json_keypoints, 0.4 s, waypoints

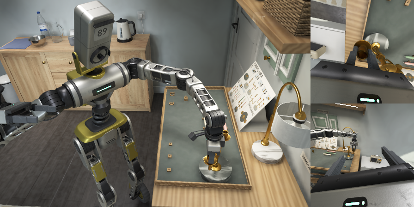R 261 -298 521, 69 72 -7, 69 -63 36, 110. L 601 189 212, 0 0 -100, -67 74 0, 29. Base. Camera 992 -391 983, -64 50 -58, 64 76 -6
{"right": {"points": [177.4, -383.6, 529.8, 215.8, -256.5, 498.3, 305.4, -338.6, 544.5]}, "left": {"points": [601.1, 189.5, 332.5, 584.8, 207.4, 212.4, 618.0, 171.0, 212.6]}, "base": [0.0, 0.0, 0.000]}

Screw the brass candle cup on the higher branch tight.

{"right": {"points": [176.9, -383.7, 529.6, 215.4, -256.6, 498.1, 304.9, -338.8, 544.3]}, "left": {"points": [599.8, 190.5, 332.5, 602.4, 199.7, 212.4, 598.7, 179.2, 212.6]}}
